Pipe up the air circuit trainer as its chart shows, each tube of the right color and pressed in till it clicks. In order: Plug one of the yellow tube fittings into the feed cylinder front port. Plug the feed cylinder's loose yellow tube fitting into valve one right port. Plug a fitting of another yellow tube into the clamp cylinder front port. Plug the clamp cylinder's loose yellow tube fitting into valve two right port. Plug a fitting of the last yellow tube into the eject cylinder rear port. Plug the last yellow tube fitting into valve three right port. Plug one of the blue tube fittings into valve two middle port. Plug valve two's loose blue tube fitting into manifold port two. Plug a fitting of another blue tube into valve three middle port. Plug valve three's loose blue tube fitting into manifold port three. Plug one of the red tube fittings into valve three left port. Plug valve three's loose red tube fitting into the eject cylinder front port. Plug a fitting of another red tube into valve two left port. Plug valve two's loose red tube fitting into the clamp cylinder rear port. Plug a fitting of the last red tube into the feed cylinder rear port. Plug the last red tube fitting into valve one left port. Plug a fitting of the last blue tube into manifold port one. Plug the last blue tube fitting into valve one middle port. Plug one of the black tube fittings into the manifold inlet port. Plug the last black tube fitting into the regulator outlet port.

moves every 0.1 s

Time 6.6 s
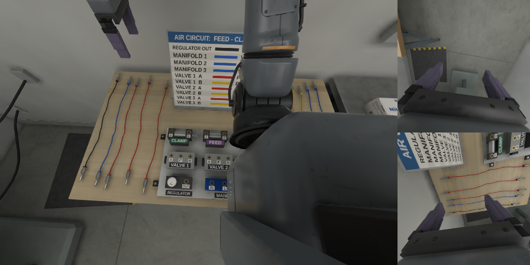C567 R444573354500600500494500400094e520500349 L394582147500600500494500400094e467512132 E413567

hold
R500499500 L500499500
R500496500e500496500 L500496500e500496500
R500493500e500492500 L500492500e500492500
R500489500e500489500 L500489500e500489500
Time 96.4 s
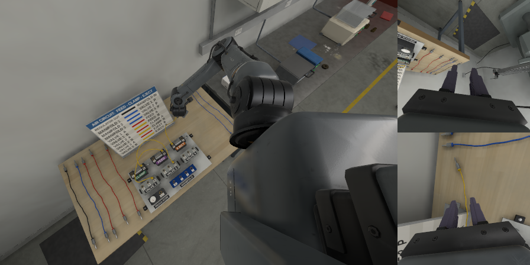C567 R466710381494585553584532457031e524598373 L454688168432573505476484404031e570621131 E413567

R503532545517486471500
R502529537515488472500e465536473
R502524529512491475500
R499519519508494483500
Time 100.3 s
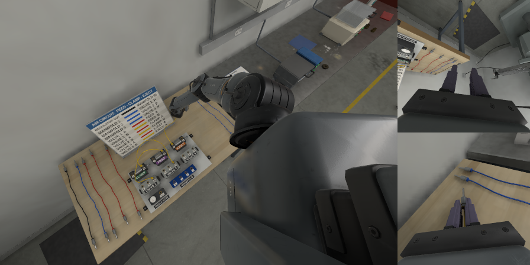C567 R471730413517558579597502478012e504619354 L454688168432573505476484404031e570621131 E413567

R504479476493498515500
R504476469489499518500
R503472464486500520500
R505470457483502521500
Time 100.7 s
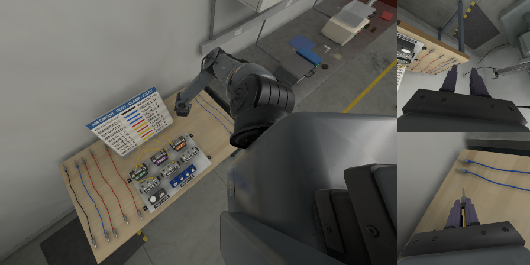C567 R472718399497572570594526478012e518602370 L454688168432573505476484404031e570621131 E413567

R506470451480504521500
R506471448478506521500
R507472447477507520500
R508474446476508518500
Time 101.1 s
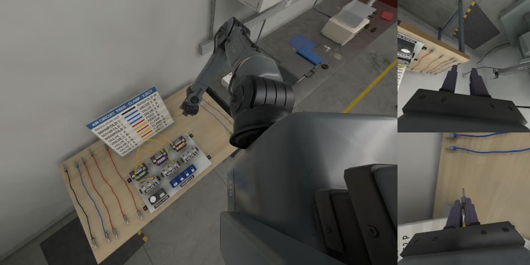C567 R475705377476586546580544459012e528582378 L454688168432573505476484404031e570621131 E413567

R508475445475509517500
R509477443474510517500
R510480442473511516500
R510483441473513515500
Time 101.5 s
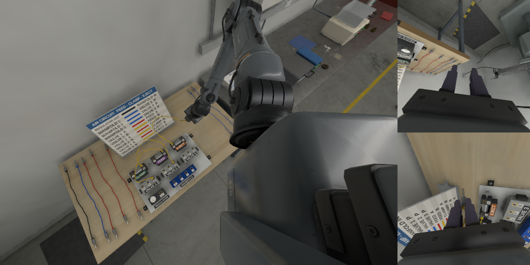C567 R479695352459590517561541432012e532569379 L454688168432573505476484404031e570621131 E413567

R511487441473514514500
R513495441473514511500
R515503444474514508500
R514512454479512504500
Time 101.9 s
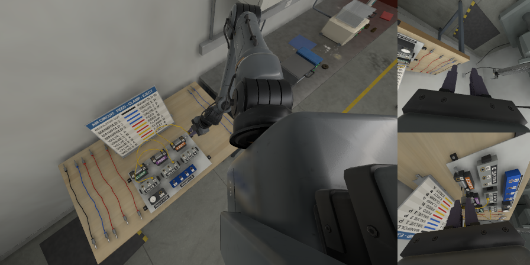C567 R483692330447584495541520411012e533575379 L454688168432573505476484404031e570621131 E413567

R512520467486509501500
R507531483493504500500
R503538495
R500532500499500499500e497525492
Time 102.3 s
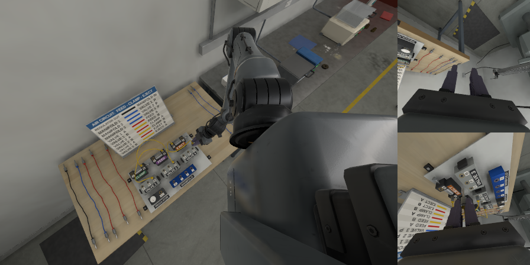C567 R488705317444581486530505405012e535590375 L454688168432573505476484404031e570621131 E413567

R499521500e496515495
R497512501e497510496
R497507500
R497503500501500500500
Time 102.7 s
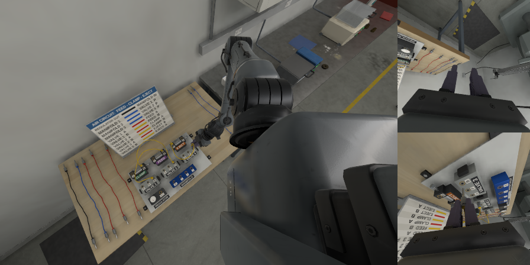C567 R487712317444582485530504405012e534595374 L454688168432573505476484404031e570621131 E413567

hold
hold
hold
hold
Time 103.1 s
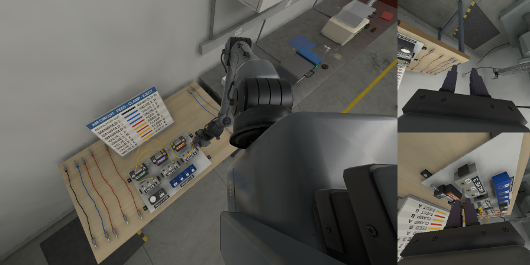C567 R486712317444582486530504405012e534596373 L454688168432573505476484404031e570621131 E413567

R501504500
R501507500
R501508499
R500506500
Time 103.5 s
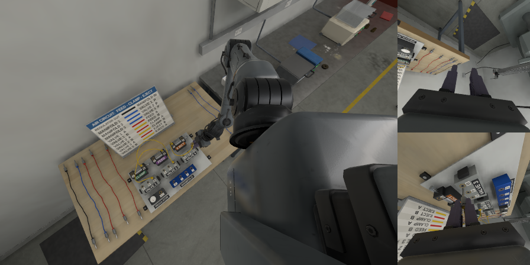C567 R487714317444582486530504405012e534598373 L454688168432573505476484404031e570621131 E413567

R500506500
R500507500
R500505500
hold
